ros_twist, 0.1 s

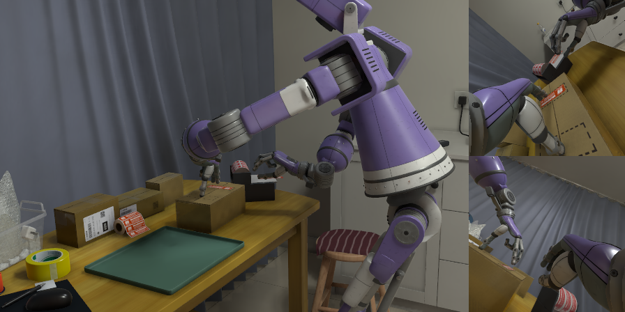R 412 -110 137, 88 15 -45, 45 7 89, 16, tips 15 31 125, 24 62 126, 7 62 125, -10 41 66. L 529 40 114, 18 -10 -98, -8 99 -12, 96, tips 17 9 123, 24 -105 125, 6 -107 126, -10 -40 66. Base. Camera -400 1697 682, 43 -87 -24, -90 -44 -3

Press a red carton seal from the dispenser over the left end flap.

right_twist: {linear: {x: -0.062, y: -0.225, z: -0.015}, angular: {x: 0.00, y: -0.03, z: 0.42}}
right_gripper: {position: 0.016}
right_thumb: {thumb_x: 0.000, thumb_y: 0.000, thumb_z: 0.000}
right_index: {index_x: 0.000, index_y: 0.000, index_z: 0.000}
right_middle: {middle_x: 0.000, middle_y: 0.000, middle_z: 0.000}
right_ring: {ring_x: 0.000, ring_y: 0.000, ring_z: 0.000}
left_twist: {linear: {x: -0.011, y: 0.000, z: -0.016}, angular: {x: 0.45, y: 0.00, z: -0.09}}
left_gripper: {position: 0.096}
left_thumb: {thumb_x: 0.000, thumb_y: 0.000, thumb_z: 0.000}
left_index: {index_x: 0.000, index_y: 0.000, index_z: 0.000}
left_middle: {middle_x: 0.000, middle_y: 0.000, middle_z: 0.000}
left_ring: {ring_x: 0.000, ring_y: 0.000, ring_z: 0.000}
cmd_vel: {linear: {x: 0.000, y: 0.000}, angular: {z: 0.00}}
